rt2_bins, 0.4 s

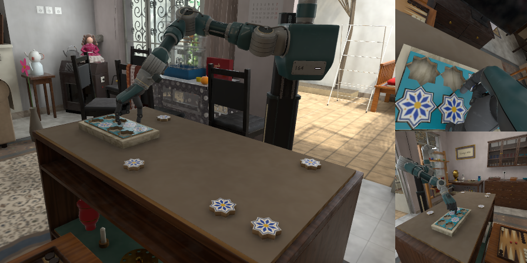R 222 -691 883, 0 0 -100, 38 -92 0, 37, tips 15 11 124, 15 82 126, 7 44 69, -10 40 61, -22 40 55. Base. Camera 1310 -495 1229, -94 5 -33, 5 100 3

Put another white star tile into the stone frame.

0 148 172 138 128 128 130 136 128 126 128 128 130 128 127 127 130 128 128 129 128 128 129 128 128 128
